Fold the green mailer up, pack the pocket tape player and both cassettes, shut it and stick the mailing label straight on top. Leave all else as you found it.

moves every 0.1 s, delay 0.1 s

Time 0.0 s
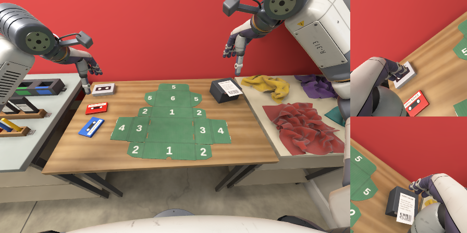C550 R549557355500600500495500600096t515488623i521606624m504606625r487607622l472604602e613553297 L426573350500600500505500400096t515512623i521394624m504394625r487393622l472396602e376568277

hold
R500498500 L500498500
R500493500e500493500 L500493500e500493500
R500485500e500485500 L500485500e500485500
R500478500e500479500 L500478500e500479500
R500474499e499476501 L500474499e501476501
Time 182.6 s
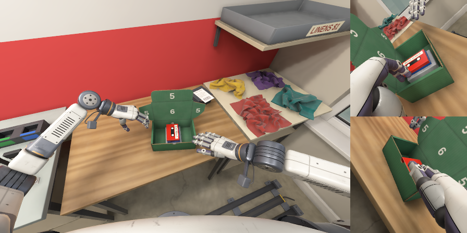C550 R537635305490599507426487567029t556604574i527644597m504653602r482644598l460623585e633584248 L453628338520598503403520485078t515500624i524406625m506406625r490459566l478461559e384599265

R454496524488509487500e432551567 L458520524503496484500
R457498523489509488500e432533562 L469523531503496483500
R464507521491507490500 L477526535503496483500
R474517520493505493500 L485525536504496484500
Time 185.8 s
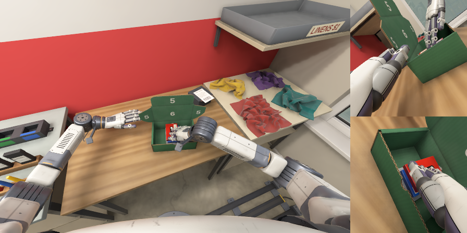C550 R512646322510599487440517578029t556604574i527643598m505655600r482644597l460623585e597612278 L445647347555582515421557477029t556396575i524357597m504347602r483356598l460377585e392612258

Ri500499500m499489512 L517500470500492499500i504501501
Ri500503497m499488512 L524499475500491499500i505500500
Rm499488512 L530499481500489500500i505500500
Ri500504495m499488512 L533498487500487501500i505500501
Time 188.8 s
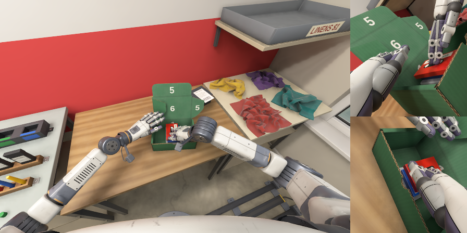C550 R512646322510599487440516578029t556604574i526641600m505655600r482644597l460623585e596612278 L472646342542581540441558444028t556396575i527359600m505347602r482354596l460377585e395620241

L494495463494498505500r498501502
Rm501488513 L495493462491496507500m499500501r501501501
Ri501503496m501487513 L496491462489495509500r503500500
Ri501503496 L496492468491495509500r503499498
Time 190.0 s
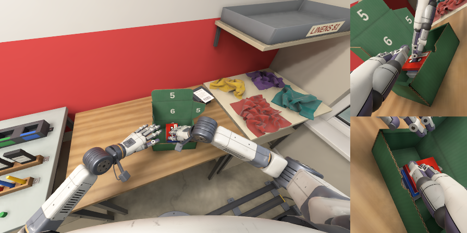C550 R512646322510599487440516578030t556604574i527644596m505654601r482644597l460623585e596612278 L469642319527591530439540432028t556396575i527359600m504347602r482356599l460377585e395621223

R499484504m500487512 Lr500499498
R500470498m500488510 Lr500498498
R509465493499497500500m499492506
R527475494503493504500m499507494 Lr500498497
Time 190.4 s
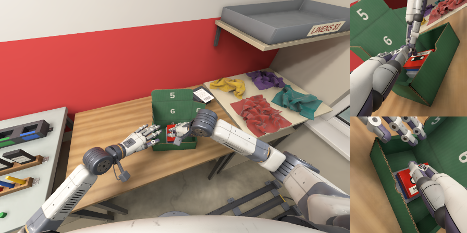C550 R512637321511598484440519578023t556604574i527644597m505640614r482644597l460623585e595610281 L469642319527592530439540431028t556396575i527359600m504347602r483356599l460377585e395621222

R544491497506489508500m499511490 L503498498498500501500r500498498
R552501500508486510500m500511490 L511495494492497506500
R553505501508485511500m500507493 L517491492488494510500r500499498
R552506501508486511500m500504496 L518489493486492511500r500498498
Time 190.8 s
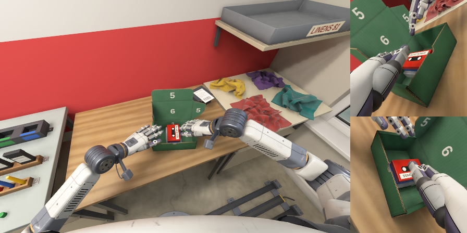C550 R529633321502600495426505567028t556604574i527644597m504650605r482644597l460623585e613602271 L471641317522595524439532427028t556396575i527359600m504347602r483355598l460377585e397623224

R551506503508486511500 L518489495486493511500
R550507505508486511500 L519490498485494511500r500499498
R547508512508486511500 L521491500484495511500r500498498
R539509523507487512500 L523493503484495511500
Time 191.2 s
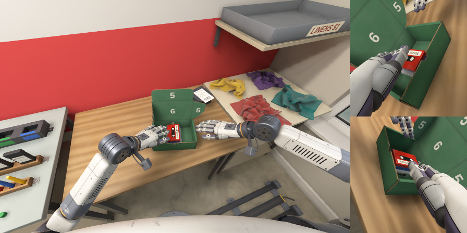C550 R549636323487599505415486550029t556604574i527644597m504653602r482644597l460623585e632584253 L478637315506600505444507417028t556396575i527359600m504347602r483356599l460377585e411629237

R528509535506487513500 L522497505485495511500
R518511545506487514500 L520505508486496510500
R511511552505487514500 L515514509489497507500r499498498e516494528
R507511553504488514500 L507523509494498504500e498495513
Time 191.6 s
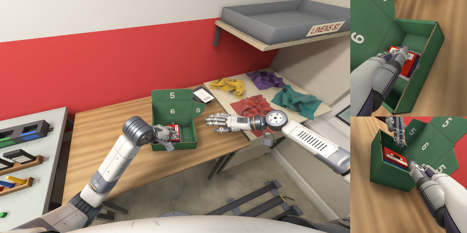C550 R559640338467594510412466532029t556604574i527644597m504653602r482644597l460623585e630588253 L486637316492598484450482415028t556396575i527359600m504347602r483355597l460377585e426630256

R505511552504488513500 L500525507
R503511545504490511500 L498521504r500501500
R501510539503491509500 L499516501r500501501
R494510533502493507500 L500513499m500501502r500501501
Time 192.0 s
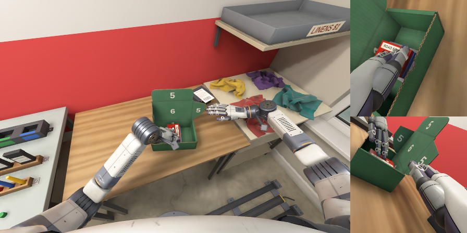C550 R561643358449585508416448516029t556604574i527644597m504653602r482644597l460623585e613601273 L488645319490598482452479415030t556396575i527359600m504344598r482354596l460377585e425629259

R474509523502495505500 L499511499i500498497m500501502
R463508508501498502500 Lm500503504
R476505488e505509486 Li500499498m500505506r500501501
R497503473e523508470 Li500499498m500506508
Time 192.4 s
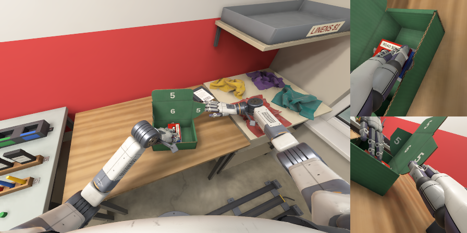C550 R550646365443582506419442509029t556604574i527644597m504653602r482644597l460623585e599603286 L488646319492599485451483414032t556396575i527357598m504341595r482354596l460377585e424629256

R507503466500503500500e529507462 Li500498497m500508510r500502502
R505503464500504500500e528507458 Lm500509511
R500502464500506500500e527504456 Lm500508510
R494501465500508500500i504500500e524502457 Li500499496m500508510
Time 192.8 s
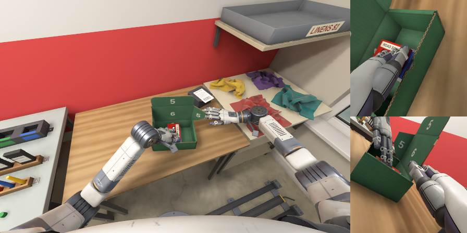C550 R551647352444582509419443513029t556604574i523644597m504653602r482644597l460623585e609606272 L488646319492599486451483414031t556396575i527357598m504342596r482355597l460377585e424629256

R487499468500509501500e519500461 Li500498496m500509511
R479498472500509501500i505499500e514500466 Li500498495m500510512
R472499479500511500500i505499500e510500473 Li500500499
R468499485500514500500i502500500 Li500502503m501511513
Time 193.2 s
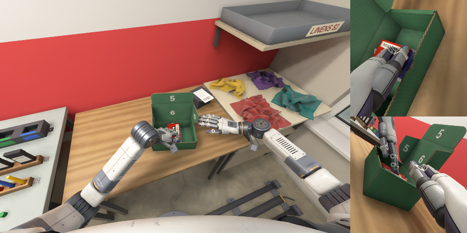C550 R545646339445582516422443524029t556604574i528643597m502653602r482644597l460623585e617606256 L488646320492599486451483414033t556396575i527355593m504342597r482355597l460377585e424629256

R466499491500516500500i499501500 Li500501502m501512513
R466499497501517500500m503501499 Li500501502m501512514r501501502
R469499506501517499500 Li500500501m500513514
R473499515501515500500m503500500e503489524 Lm500514515
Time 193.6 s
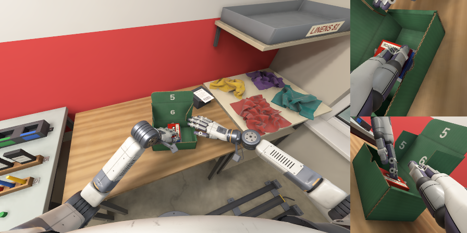C550 R531646337450582528430443542030t556604574i528644597m503654602r482644597l460623585e619607249 L488646320492599486451484414032t556396575i527356596m504343597r482355598l460377585e424629256

R481499525e495495529 Lr501500500
R489501528e488504523 Lm500515515r501500500
R495502520m499500500r500499502e489506513 Lm500515515r500500499
Re496502505 Lm500516516
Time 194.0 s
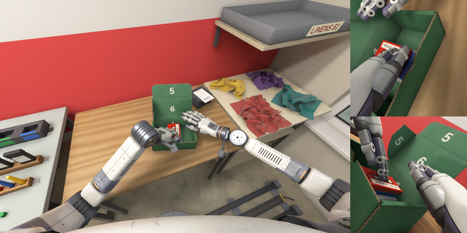C550 R524646345453581534435442548029t556604574i527644597m506653602r484644597l460623585e617605258 L488646320492599486451484414031t556396575i527356597m504344599r483355598l460377585e424629256

Lm501518517
Rr498501500 Lr499499499
R500502502r497501499 Lm501519517
Lm500519517
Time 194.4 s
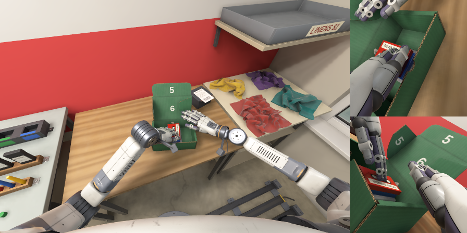C550 R524646346453581535434442548029t556604574i527644597m505653602r484644598l460623585e616606259 L488646320492599486451484414031t556396575i527356597m504345600r483355597l460377585e424629257

Rr497501498 Lm500519517
R501501503r496501498
Rr496501499 Lm501519517
hold
Lm501520518
